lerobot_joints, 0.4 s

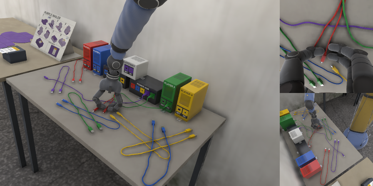R joints 31 82 -71 97 -50 -5 -169, 463 -674 4, 0 12 -99, -2 -99 -12, 9, tips 0 -17 159, 15 14 160, -15 15 160. Torso joints 919. Base. Camera -518 -732 673, 86 -9 -50, -4 -99 11
{"j1.pos": 30.8, "j2.pos": 82.0, "j3.pos": -70.8, "j4.pos": 96.7, "j5.pos": -50.1, "j6.pos": -5.0, "j7.pos": -169.5, "grip.pos": 6, "thumb_x.pos": 0.0, "thumb_y.pos": -17.1, "thumb_z.pos": 158.7, "index_x.pos": 15.2, "index_y.pos": 14.5, "index_z.pos": 160.1, "middle_x.pos": -15.2, "middle_y.pos": 14.6, "middle_z.pos": 160.1, "t1.pos": 918.8, "forward.pos": 0.0, "left.pos": 0.0, "turn_left.pos": 0.0}

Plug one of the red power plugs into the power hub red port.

{"j1.pos": 30.9, "j2.pos": 82.0, "j3.pos": -70.8, "j4.pos": 96.7, "j5.pos": -50.1, "j6.pos": -5.0, "j7.pos": -169.5, "grip.pos": 0, "thumb_x.pos": 0.0, "thumb_y.pos": -11.1, "thumb_z.pos": 158.8, "index_x.pos": 15.2, "index_y.pos": 6.6, "index_z.pos": 160.1, "middle_x.pos": -15.2, "middle_y.pos": 6.8, "middle_z.pos": 160.1, "t1.pos": 918.8, "forward.pos": 0.0, "left.pos": 0.0, "turn_left.pos": 0.0}
